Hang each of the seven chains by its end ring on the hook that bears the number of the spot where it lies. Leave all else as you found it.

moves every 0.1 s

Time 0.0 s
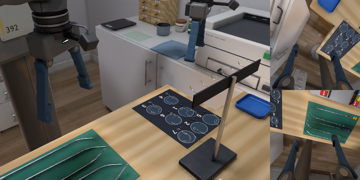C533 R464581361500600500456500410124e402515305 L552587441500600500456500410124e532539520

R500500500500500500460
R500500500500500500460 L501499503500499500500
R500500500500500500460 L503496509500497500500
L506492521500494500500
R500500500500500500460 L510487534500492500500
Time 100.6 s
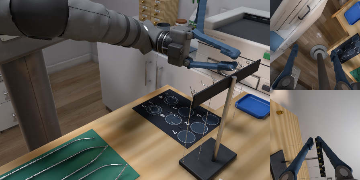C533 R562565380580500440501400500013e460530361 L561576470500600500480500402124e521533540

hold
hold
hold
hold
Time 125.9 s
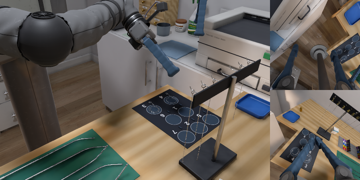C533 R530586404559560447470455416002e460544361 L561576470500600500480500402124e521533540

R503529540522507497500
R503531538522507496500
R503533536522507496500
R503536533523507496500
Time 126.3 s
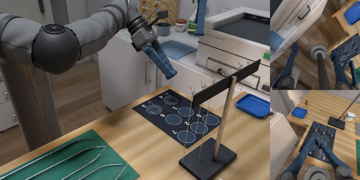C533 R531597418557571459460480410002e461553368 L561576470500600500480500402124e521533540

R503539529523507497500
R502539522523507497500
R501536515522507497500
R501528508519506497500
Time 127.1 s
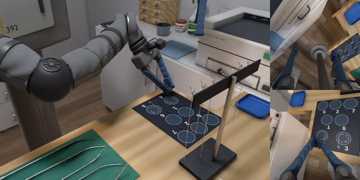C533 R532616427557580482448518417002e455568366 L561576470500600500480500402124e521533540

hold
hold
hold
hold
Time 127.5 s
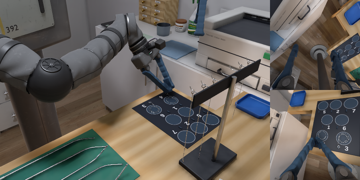C533 R532616427557580483448519416002e455569365 L561576470500600500480500402124e521533540

hold
hold
hold
hold
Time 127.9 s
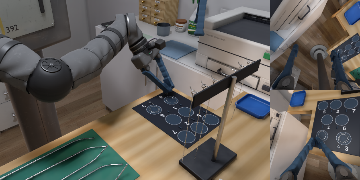C533 R532616427557580483448519416002e455569365 L561576470500600500480500402124e521533540

hold
hold
hold
hold
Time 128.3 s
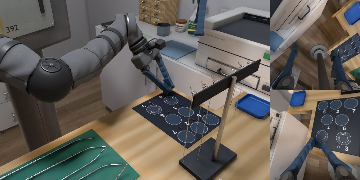C533 R532616427557580483448519416002e455569365 L561576470500600500480500402124e521533540

hold
hold
hold
hold
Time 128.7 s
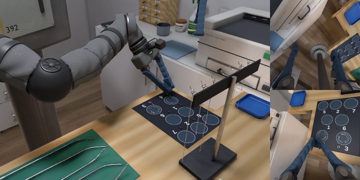C533 R532616427557580483448519416002e455569365 L561576470500600500480500402124e521533540

hold
hold
hold
hold
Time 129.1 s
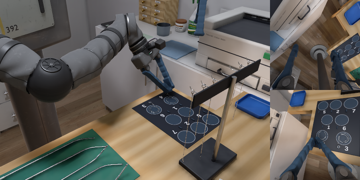C533 R532616427557580483448519416002e455569365 L561576470500600500480500402124e521533540

hold
hold
hold
hold
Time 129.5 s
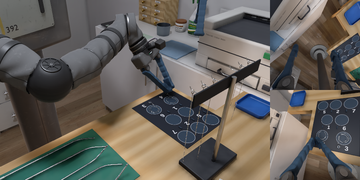C533 R532616427557580483448519416002e455569365 L561576470500600500480500402124e521533540

hold
hold
hold
hold
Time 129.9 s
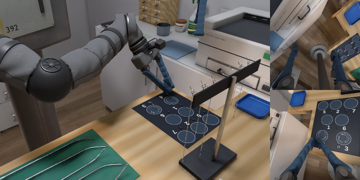C533 R532616427557580483448519416002e455569365 L561576470500600500480500402124e521533540

hold
hold
hold
hold
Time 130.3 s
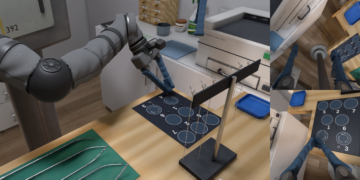C533 R532616427557580483448519416002e455569365 L561576470500600500480500402124e521533540

hold
hold
hold
hold
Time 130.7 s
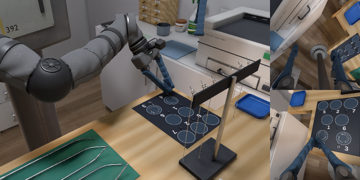C533 R532616427557580483448519416002e455569365 L561576470500600500480500402124e521533540

hold
hold
hold
hold
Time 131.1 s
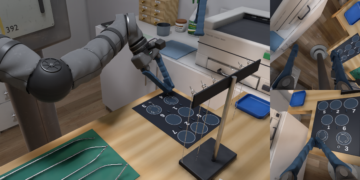C533 R532616427557580483448519416002e455569365 L561576470500600500480500402124e521533540

hold
hold
hold
hold
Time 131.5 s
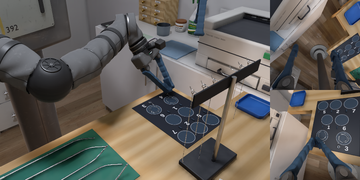C533 R532616427557580483448519416002e455569365 L561576470500600500480500402124e521533540

hold
hold
hold
hold
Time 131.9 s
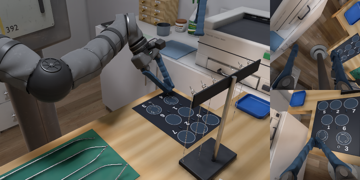C533 R532616427557580483448519416002e455569365 L561576470500600500480500402124e521533540

hold
hold
hold
hold
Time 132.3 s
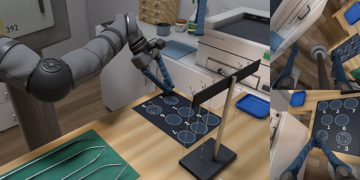C533 R532616427557580483448519416002e455569365 L561576470500600500480500402124e521533540

hold
hold
hold
hold
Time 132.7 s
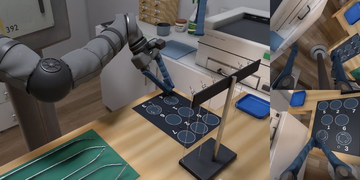C533 R532616427557580483448519416002e455569365 L561576470500600500480500402124e521533540

hold
hold
hold
hold
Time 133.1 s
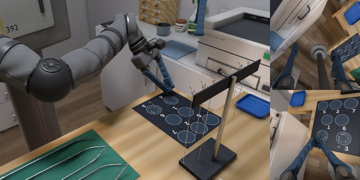C533 R532616427557580483448519416002e455569365 L561576470500600500480500402124e521533540

hold
hold
hold
hold
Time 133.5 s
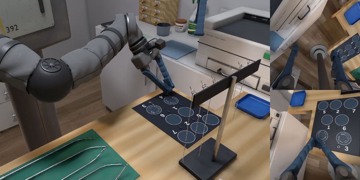C533 R532616427557580483448519416002e455569365 L561576470500600500480500402124e521533540

hold
hold
hold
hold
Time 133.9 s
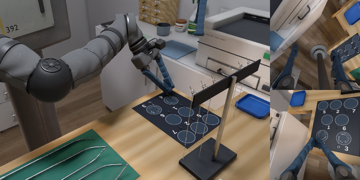C533 R532616427557580483448519416002e455569365 L561576470500600500480500402124e521533540

hold
hold
hold
hold
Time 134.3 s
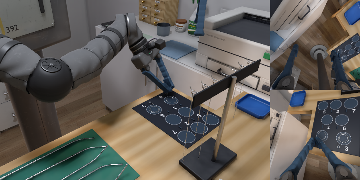C533 R532616427557580483448519416002e455569365 L561576470500600500480500402124e521533540

hold
hold
hold
R502501501503501499500
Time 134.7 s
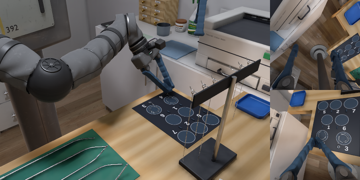C533 R532616427557580483448519416002e455569365 L561576470500600500480500402124e521533540

R504503502506501498500
R504505502
R503506501503500498500
hold
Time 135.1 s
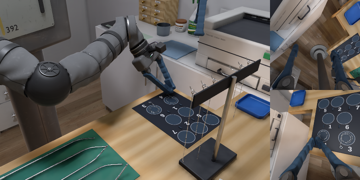C533 R533617428559580486448524418002e454570364 L561576470500600500480500402124e521533540

R499502500
R498501499
R497501498
R496501498
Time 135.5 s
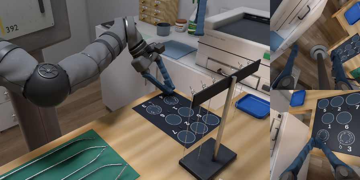C533 R533617428559579487448525418002e453571364 L561576470500600500480500402124e521533540

R495502498
R495503498
R495503498
R495503498
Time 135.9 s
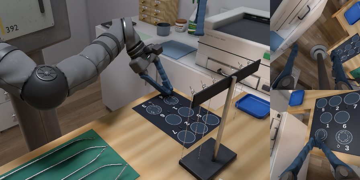C533 R531618427559579487448525418002e453571362 L561576470500600500480500402124e521533540

R495501498
R496498498
R497495498
R501491499497500502500
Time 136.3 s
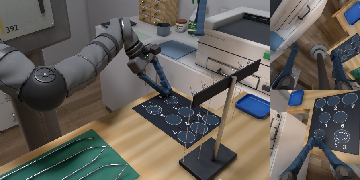C533 R529617426559580487448525418002e452572361 L561576470500600500480500402124e521533540

R503491499495500503500
R504493500496500503500
R502496500
hold
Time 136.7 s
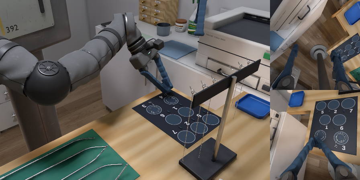C533 R530615426557581483448520417002e454569363 L561576470500600500480500402124e521533540

hold
R500500500
hold
hold
R508500504501500499500
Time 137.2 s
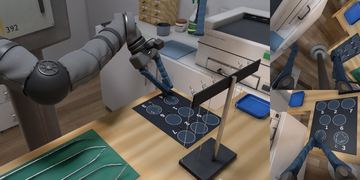C533 R531615426557581483448520417002e454569364 L561576470500600500480500402124e521533540

R514501507502500498500
R513503506
R507506503
R502506500
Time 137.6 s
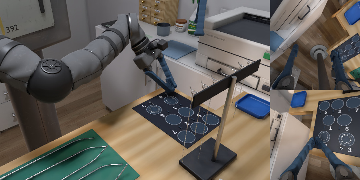C533 R534616428558580484448522417002e455569366 L561576470500600500480500402124e521533540

R500506500
R498504499
R496502499
R495500499
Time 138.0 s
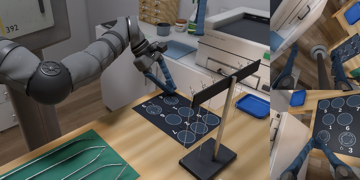C533 R534618428558580485448522417002e454570366 L561576470500600500480500402124e521533540

R495500498
R495501498
R495501499
R495502499
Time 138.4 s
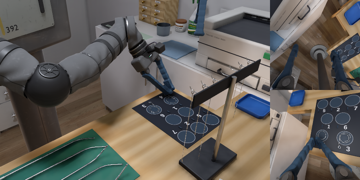C533 R532618427558580485448522417002e454571364 L561576470500600500480500402124e521533540

R496502499
R496502499
R497501499
R497498500
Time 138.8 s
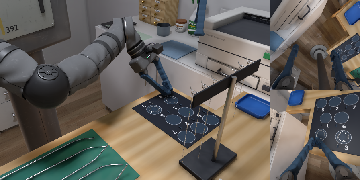C533 R531618427558580485448522417002e453572363 L561576470500600500480500402124e521533540

R498496499499500501500
R496493498493500504500
R494492496488500508500
R495493497489500507500
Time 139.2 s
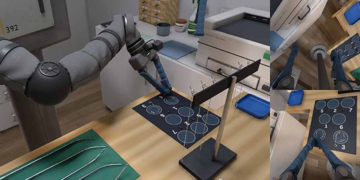C533 R529616426555581480448514416002e455570366 L561576470500600500480500402124e521533540

R497496498
hold
hold
hold
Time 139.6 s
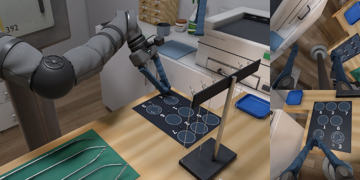C533 R529615426552582475447508416002e456568368 L561576470500600500480500402124e521533540

hold
hold
hold
hold
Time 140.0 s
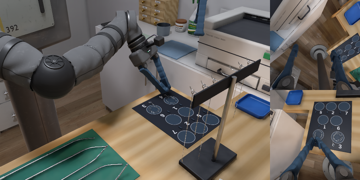C533 R529615426552582475447508416002e456568368 L561576470500600500480500402124e521533540

hold
hold
hold
R506502502506500496500
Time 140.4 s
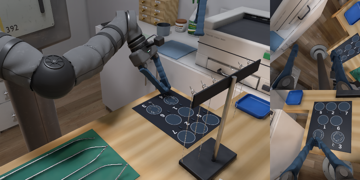C533 R529615426552582475447508416002e456568368 L561576470500600500480500402124e521533540

R511503503512500493500
R510506502511500493500
R505506502
R501506501
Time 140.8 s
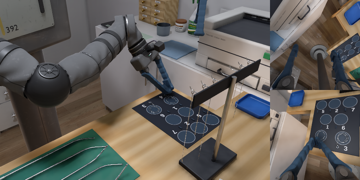C533 R532617426558580484448521417002e453571364 L561576470500600500480500402124e521533540

R500505501
hold
R500502500
R498501500e500498497
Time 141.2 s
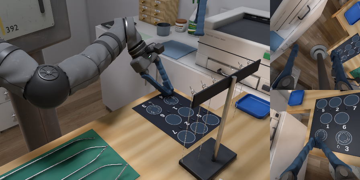C533 R532618427558580484448521417002e453572364 L561576470500600500480500402124e521533540

R496500500501500500500
R494500500
R493500501
R493501500
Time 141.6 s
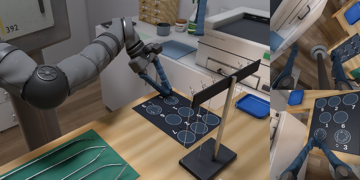C533 R530618427558580485448522417002e453572363 L561576470500600500480500402124e521533540

R494500500
R496498500
R497495500499500501500
R499493498493500504500
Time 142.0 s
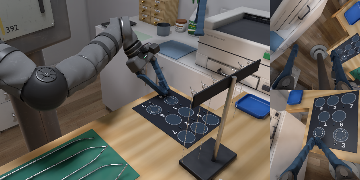C533 R528618427558580485448522417002e453572362 L561576470500600500480500402124e521533540

R500491497488500508500
R501493498489500507500
R501496499493500504500
hold
